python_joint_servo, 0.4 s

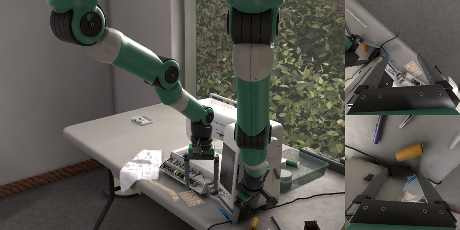R joints 7 10 40 24 -26 -74, 348 -201 773, 44 12 -89, -68 69 -25, 80. L joints -38 50 2 0 -52 38, 331 -60 877, 0 0 -100, 0 100 0, 80. Torso joints 543. Base. Camera -1072 -168 1625, 93 13 -34, 13 -99 -2
right.servo_j([0.129, 0.169, 0.703, 0.412, -0.460, -1.295])
right.gripper.move(0.080)
left.servo_j([-0.665, 0.875, 0.041, 0.000, -0.916, 0.665])
left.gripper.move(0.080)
torso.move(0.543)
base.move(0.000, 0.000, 0.000)

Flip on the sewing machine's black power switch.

right.servo_j([0.244, 0.078, 0.961, 0.440, -0.636, -1.387])
left.servo_j([-0.665, 0.875, 0.043, 0.000, -0.917, 0.665])
